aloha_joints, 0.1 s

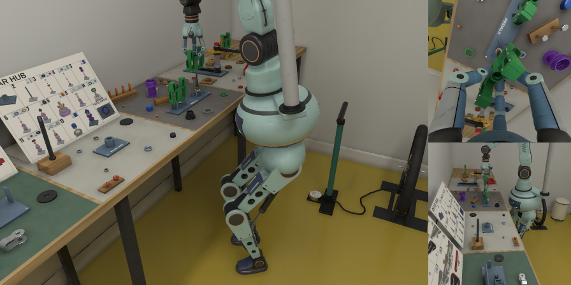R joints 49 1 127 9 46 -21, 217 -257 996, 0 0 -100, 82 -57 0, 16, tips 0 -22 147, 13 8 145, -9 6 145. Torso joints 250. Base. Camera 205 1269 1428, -3 -86 -50, -100 6 -4
[0.857, 0.012, 2.221, 0.162, 0.808, -0.362, 0.11, 0.000, -0.022, 0.147, 0.013, 0.008, 0.145, -0.009, 0.006, 0.145, 0.250, 0.000, 0.000, 0.000]

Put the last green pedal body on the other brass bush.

[0.862, 0.032, 2.208, 0.168, 0.817, -0.399, 0.01, 0.000, -0.013, 0.143, 0.009, 0.000, 0.142, -0.009, 0.002, 0.144, 0.250, 0.000, 0.000, 0.000]
